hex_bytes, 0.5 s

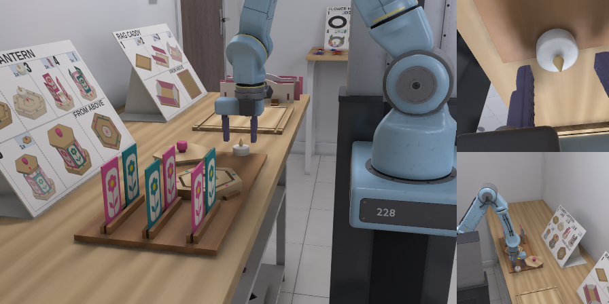R 42 302 1000, 0 100 1, -97 0 24, 51. Camera 356, -1 32 95, 100 3 0

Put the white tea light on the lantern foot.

8048519098008008004AB
